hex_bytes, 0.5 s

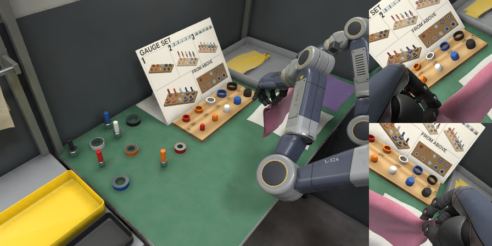R 415 575 915, -7 100 -6, -74 -1 67, 0, tips 19 49 120, 27 58 126, 4 51 123, -12 55 119, -28 51 109. L 283 574 782, 9 99 10, 64 1 -77, 0, tips 13 -40 121, 21 -46 124, 4 -53 122, -12 -53 119, -27 -87 110. Base. Camera 1602, 0 65 76, 100 0 0

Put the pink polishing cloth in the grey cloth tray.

45981D74A8157D47FAFFF800800800800800800800800800800800800800800800BA978E8267D180A82BFFF800800800800800800800800800800800800800800800800800800
